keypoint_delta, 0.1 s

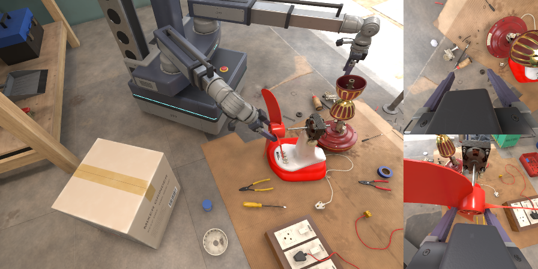R 201 715 502, 65 76 3, 4 1 -100, 62. L 624 771 857, 0 100 0, -44 0 -90, 80. Camera 1060, -8 81 58, 99 10 0

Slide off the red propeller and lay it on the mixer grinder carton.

R486500500500500489499500509 L500500500
